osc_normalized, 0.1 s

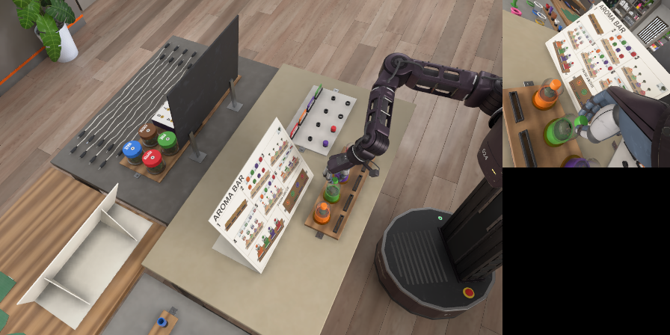R 560 -55 128, 0 0 -100, 100 -5 0, 13, tips 13 27 104, 20 52 105, 5 53 105, -8 35 47, -18 35 43. Base. Camera 797 572 1201, 3 -55 -83, -99 7 -8

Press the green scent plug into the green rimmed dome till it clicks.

[-0.001, 0.000, -0.011, 0.000, 0.000, 0.000, 0.99, 0.000, 0.000, 0.000, 0.000, 0.000, 0.000, 0.000, 0.000, 0.000, 0.000, 0.000, 0.000, 0.000, 0.000, 0.000, 0.000, 0.000, 0.000]
